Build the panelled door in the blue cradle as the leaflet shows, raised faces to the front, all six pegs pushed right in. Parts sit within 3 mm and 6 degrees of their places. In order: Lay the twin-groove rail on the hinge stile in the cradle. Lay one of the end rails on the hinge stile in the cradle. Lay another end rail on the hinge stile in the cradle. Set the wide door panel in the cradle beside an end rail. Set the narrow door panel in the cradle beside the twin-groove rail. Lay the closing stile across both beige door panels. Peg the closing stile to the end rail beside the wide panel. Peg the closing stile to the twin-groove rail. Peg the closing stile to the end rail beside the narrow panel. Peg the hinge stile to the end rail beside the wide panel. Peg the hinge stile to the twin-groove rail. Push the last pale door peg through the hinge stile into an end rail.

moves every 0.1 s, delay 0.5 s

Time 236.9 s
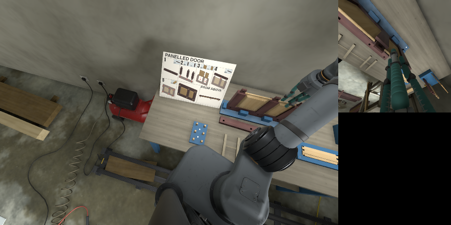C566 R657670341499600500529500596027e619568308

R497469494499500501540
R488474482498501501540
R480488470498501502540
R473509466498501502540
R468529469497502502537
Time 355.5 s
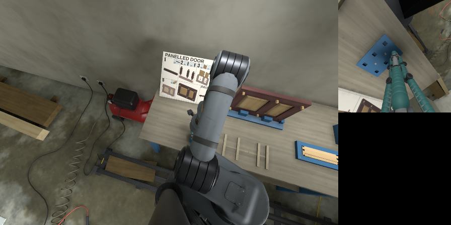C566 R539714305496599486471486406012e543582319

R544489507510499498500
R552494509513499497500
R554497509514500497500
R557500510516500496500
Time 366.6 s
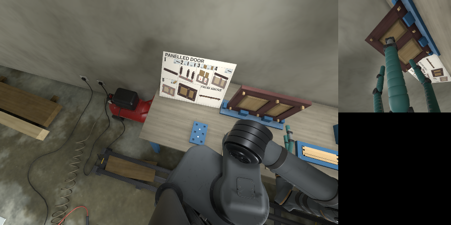C566 R640679302529514595496599487100e618610233

hold
hold
hold
hold
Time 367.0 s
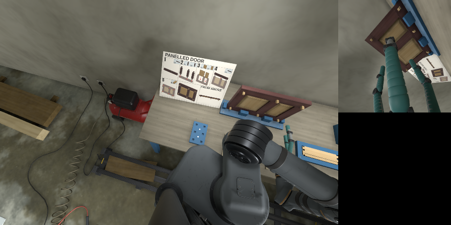C566 R640679302529514595496599487100e618610233

done
